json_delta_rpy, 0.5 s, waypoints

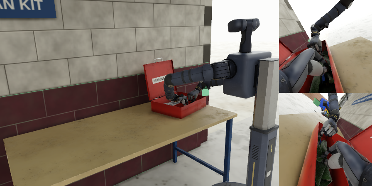R 593 -103 61, -3 30 -95, 6 95 30, 0, tips 14 41 125, 22 55 126, 7 45 63, -10 43 56, -22 42 51. L 539 6 74, -16 -46 -87, -27 87 -41, 0, tips 15 -39 125, 17 -54 126, 6 -45 63, -10 -43 56, -22 -42 51. Base. Camera -775 1375 697, 80 -54 -25, -56 -82 -4

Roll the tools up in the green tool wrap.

{"right": {"position": {"x": 0.0, "y": 0.1, "z": -0.4}, "grip": 0.01, "thumb": {"thumb_x": 2.1, "thumb_y": 18.9, "thumb_z": -7.4}, "index": {"index_x": -2.6, "index_y": -18.7, "index_z": -7.8}, "middle": {"middle_x": 0.0, "middle_y": 0.1, "middle_z": 0.0}, "ring": {"ring_x": 0.0, "ring_y": 0.1, "ring_z": -0.2}, "little": {"little_x": 0.4, "little_y": -0.2, "little_z": 0.3}}, "left": {"position": {"x": 9.3, "y": 0.4, "z": 17.6}, "rotation": {"roll": 0.0, "pitch": 0.1, "yaw": 0.5}, "thumb": {"thumb_x": 1.6, "thumb_y": -20.6, "thumb_z": -7.8}, "index": {"index_x": 3.6, "index_y": 21.3, "index_z": -8.9}, "middle": {"middle_x": 0.0, "middle_y": -0.1, "middle_z": 0.0}, "ring": {"ring_x": -0.1, "ring_y": -0.3, "ring_z": -0.2}, "little": {"little_x": 0.4, "little_y": 0.0, "little_z": 0.0}}}
